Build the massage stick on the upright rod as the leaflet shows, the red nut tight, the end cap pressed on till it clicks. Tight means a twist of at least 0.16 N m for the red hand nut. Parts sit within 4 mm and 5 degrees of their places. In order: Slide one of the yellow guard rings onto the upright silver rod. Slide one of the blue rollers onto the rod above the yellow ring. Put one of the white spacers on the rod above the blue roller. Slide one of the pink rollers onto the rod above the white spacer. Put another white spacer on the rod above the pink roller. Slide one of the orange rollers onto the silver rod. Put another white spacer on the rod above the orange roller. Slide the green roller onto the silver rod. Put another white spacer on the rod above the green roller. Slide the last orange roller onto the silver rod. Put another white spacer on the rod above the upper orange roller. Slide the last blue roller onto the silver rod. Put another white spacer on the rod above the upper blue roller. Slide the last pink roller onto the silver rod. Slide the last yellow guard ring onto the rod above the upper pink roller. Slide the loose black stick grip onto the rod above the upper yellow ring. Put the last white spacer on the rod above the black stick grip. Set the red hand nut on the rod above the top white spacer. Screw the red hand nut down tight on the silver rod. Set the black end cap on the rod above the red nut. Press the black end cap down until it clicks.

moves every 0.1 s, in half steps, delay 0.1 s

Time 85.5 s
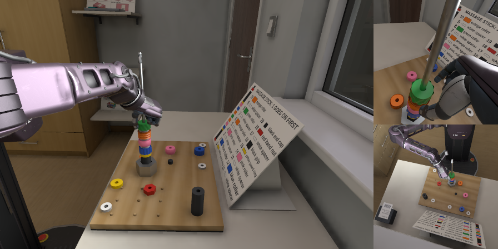C524 R475565396480592534587501550029t513511604i512568605m505537561r492533554l482533549e446518306

R579512489502500501500t500506499i501495499m500500499
R587528515t500499500i500499500m500500501e536512540
R590540539502502501500t500504500i500494500m500500499e547514558
R583548556503502500500t500499500i500501500m500500501e552520571
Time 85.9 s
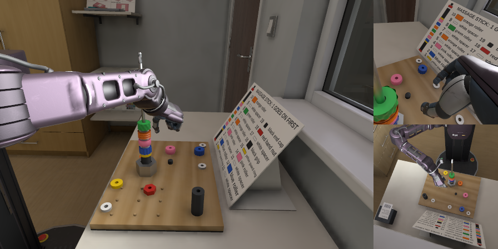C524 R491568395479591535587501550023t513514604i513564605m505536562r492534555l482533550e447520307

R576552566503504500500i500501500
R567552575
R556550584498506499500
R549552591497506498500
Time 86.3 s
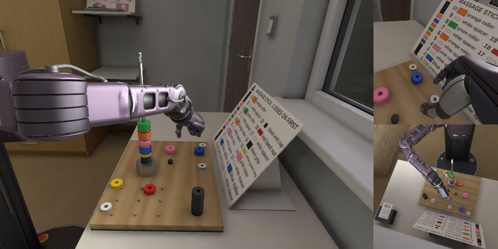C524 R506578407479591536588501548024t513514604i513565605m505536563r492534555l482533550e457525322

R543550592498506496500
R543552592498506496500e526538609
R546554591500506497500e518544613
R544554587498506499500
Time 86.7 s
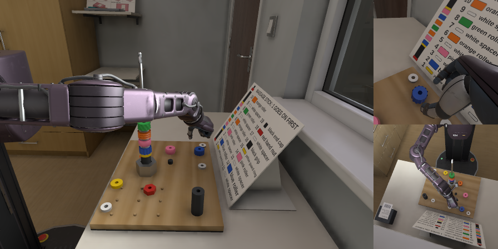C524 R515588425481592535589501545024t513514604i513565605m505536563r492534555l482533550e464532342

R539552579498506499500
R528544564
R517536546
R508524527500502497500
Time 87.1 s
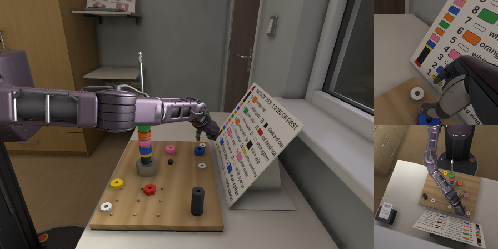C524 R522598438482592535590501543024t513514604i513565605m505536563r492534555l482533550e464542363

hold
R499502504
hold
hold
R496516509
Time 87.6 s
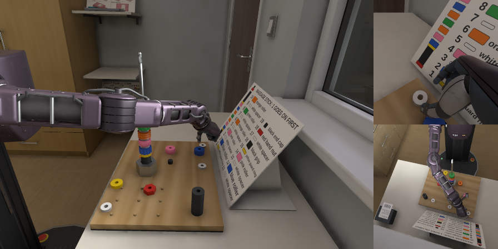C524 R523600441483592535591500542024t513514604i513565605m505536563r492534555l482533550e463545368

R492532514t500505500i500495500m500500499
R490540517t500502500i500498500m499500500
R492534514t500504500i500496500m500500499
R495520511t500503500i500496500m500500501
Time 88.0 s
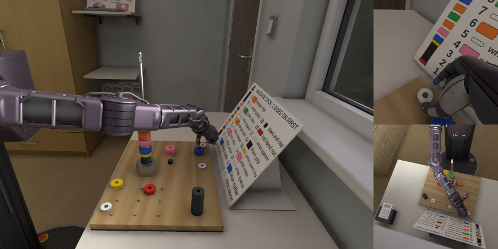C524 R522605443483592535591500542020t513516604i513562605m505536562r492534555l482533550e462549371

R495510507t500504500i500495500
Ri500495500
Rt500504500i500495500
Ri500495500
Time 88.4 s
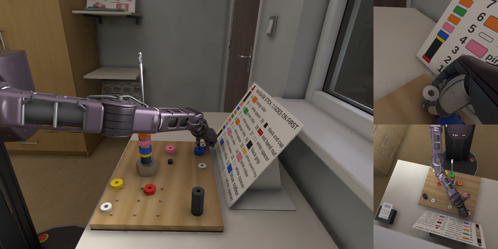C524 R522608444484592535591500542016t513519604i513558605m505536563r492534555l482533550e461551373

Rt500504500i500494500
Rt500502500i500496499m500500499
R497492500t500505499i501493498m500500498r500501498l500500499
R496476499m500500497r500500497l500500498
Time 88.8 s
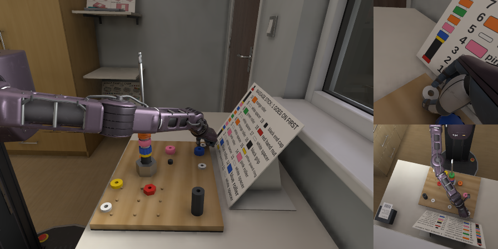C524 R522608444484592535591500542014t513520605i513556606m505536563r492534555l482533550e461551373

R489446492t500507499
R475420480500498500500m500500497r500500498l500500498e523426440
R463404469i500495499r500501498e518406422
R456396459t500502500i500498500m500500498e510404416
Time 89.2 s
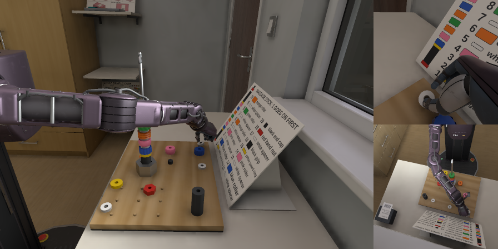C524 R520599443484592535591500542007t513524604i514551604m505536560r492534552l482533547e464543367

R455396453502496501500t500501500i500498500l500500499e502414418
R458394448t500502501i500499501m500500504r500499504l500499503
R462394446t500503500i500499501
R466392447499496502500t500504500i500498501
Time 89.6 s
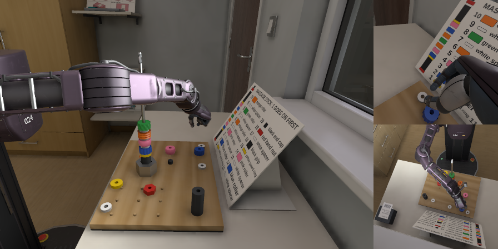C524 R512580434483592536590499544004t513526604i514549605m505536558r492534552l482533547e464526351

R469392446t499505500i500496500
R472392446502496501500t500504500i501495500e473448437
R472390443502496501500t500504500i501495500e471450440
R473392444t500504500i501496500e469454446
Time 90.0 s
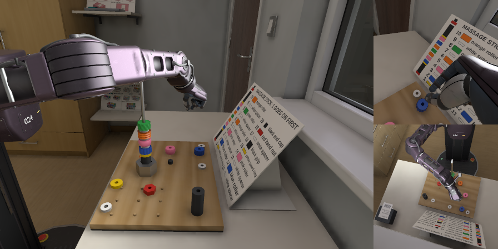C524 R506559423482592536589500545000t513531604i514546606m505536562r492533555l482532550e460515337

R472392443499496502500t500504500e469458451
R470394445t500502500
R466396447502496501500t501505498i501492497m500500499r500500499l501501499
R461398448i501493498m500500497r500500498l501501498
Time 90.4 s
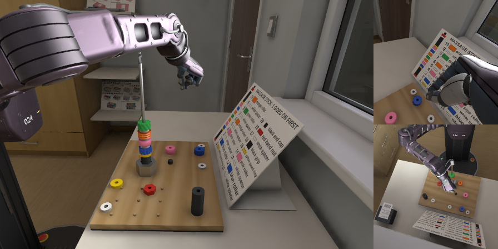C524 R501538411481592535588500547000t513534605i514544606m505536562r492533555l482532550e454506327

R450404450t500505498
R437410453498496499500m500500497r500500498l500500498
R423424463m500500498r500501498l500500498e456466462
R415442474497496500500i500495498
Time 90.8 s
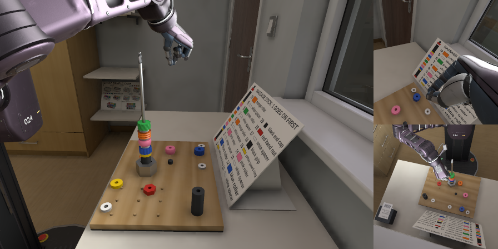C524 R492519401481591536588500548000t512534604i515542605m505537559r492533553l482533548e447501318

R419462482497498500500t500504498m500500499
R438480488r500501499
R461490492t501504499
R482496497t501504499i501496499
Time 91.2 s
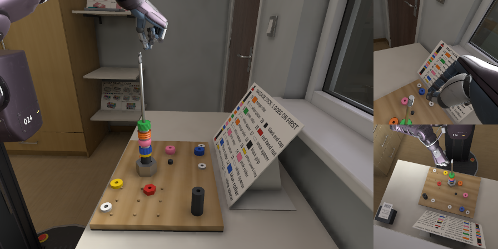C524 R477511396481592534587500549000t512533604i514542605m505537558r492534551l482533546e440496312

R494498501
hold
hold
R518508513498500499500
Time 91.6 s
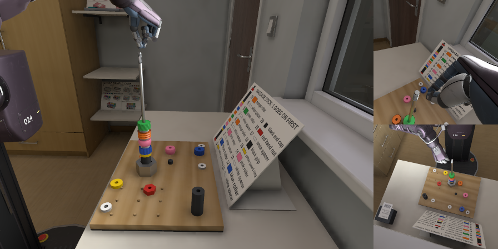C524 R475510396480592534587500550000t512533604i515542605m505537558r492535551l482533546e439496311

R538520527t500498500i499503501m500500501r500499501l500500501
R560540543t500487500i498515501m500500503r500499503e534506539
R572560551t500480500i498521501m500500505r500499504e539514545
R571576552500502500500t500482500i499521500l500500501
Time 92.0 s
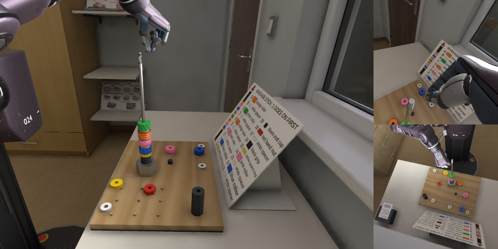C524 R482514400481592534587500550000t512531604i514545606m505536559r492534552l482533547e443497315

R564586552m500500502l500500501
R552594551i500506499l500500501
R544600548500504497500l500500501
R541602546l500500502e534536539
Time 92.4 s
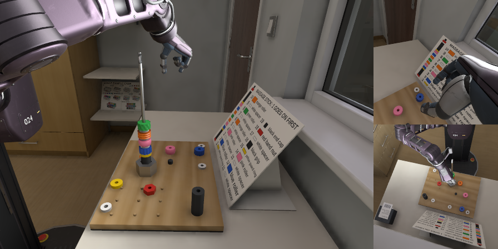C524 R495530410480592534587501549025t512513604i513566606m505536562r492534555l482533548e451502325

R541600546501504498500e532536542
R541600549500504500500t501501500i500499500e531540549
R541600549500504500500e532548555
R544602548500504500500e530554558
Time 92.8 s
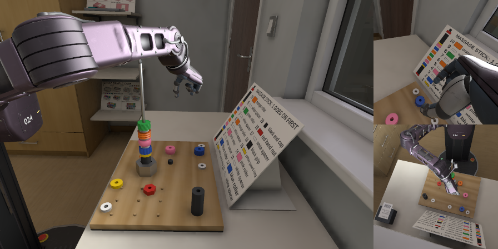C524 R503550418481592534588500547026t512513604i513566605m505536562r492534555l482533550e458510333

R543598547e527558558
R543600547501504498500e524562563
R543600547501504498500e519564567
R541600546501504498500
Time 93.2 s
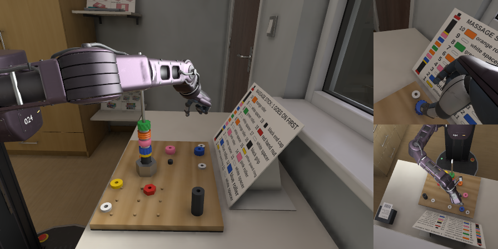C524 R512570428482592535589501545024t513513604i513565605m505536562r492534555l482533550e463521345

R539600545501504498500
R536596543
R531586539498504499500
R521566529498504499500
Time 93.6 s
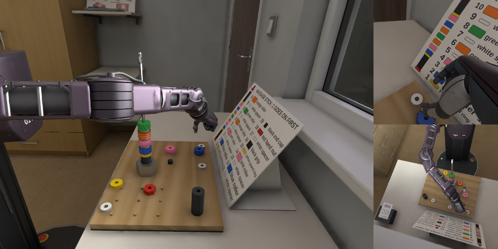C524 R520589436482592536590500544024t513513604i513565605m505536562r492534555l482533550e465536359

R512546521
R505524511
hold
hold
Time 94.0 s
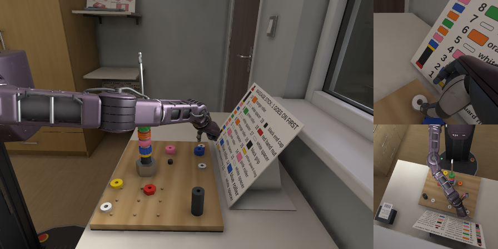C524 R523600441483592535591501542024t513513604i513565605m505536562r492534555l482533550e463545368

hold
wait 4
R490514500t500502500i500497500
R483532503t500506499i500493499m500500498r500500498l501500498
R484540506t500502500i500498500m499500500r499500500l501500500
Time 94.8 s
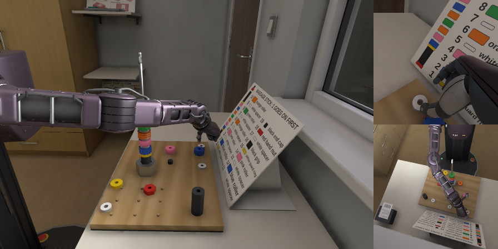C524 R523601441483592535591500542024t513514604i513564605m505536562r492534555l482533550e463545368

R489534509t500505499i500495499m500500499r500500499l500500499
R491522509t500503500i500496500m500500501r500500501l500500501
R494510505r500500501
R496504502t500502501
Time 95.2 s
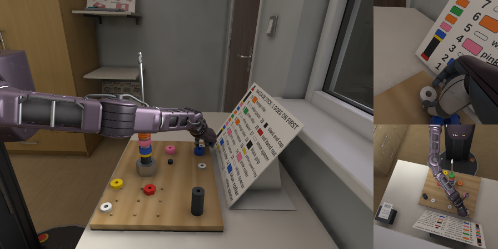C524 R521607442483592535591500542016t513519604i513559605m505536561r492534554l482533549e462549369

Rt500502501i500497501
Rt500503500i500496500
Rt499500500i500499500
Rt500505499i501496498m500500499r500500499
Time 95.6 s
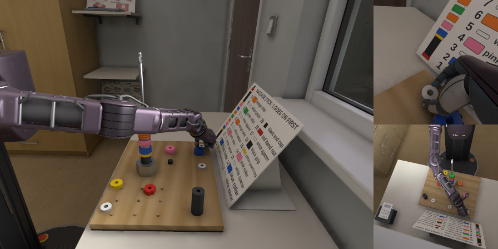C524 R520608442483592535591500542014t513520605i513556606m505536562r492534555l482533550e462549369

Rt500506498i501495498m500500497r500500498l500500498
Rt500507499i500494499
R496500502m500500497r500500497
Ri500494499m500500497l501500498
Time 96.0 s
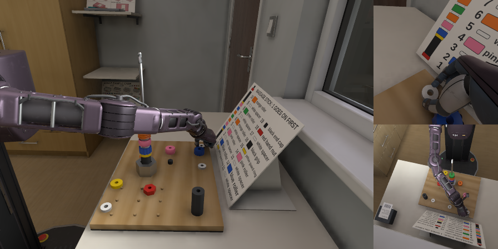C524 R520608442483592535591500542012t513521604i513556605m505536560r492534554l482533548e462550369

Rr500500498
Rm500500498r500501498l500500498
hold
hold
R498484499
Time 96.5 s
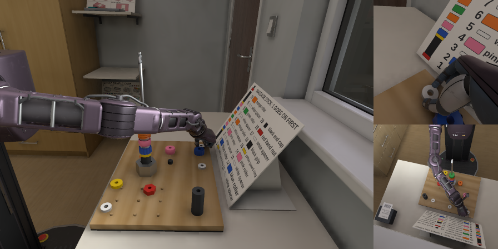C524 R520608442483592535591500542012t513521605i512556605m506536556r492534551l482533546e462549369

R493462495e510464483
R484432484e516436457
R475410470500498500500e515420434
R468398458500496500500e509412425
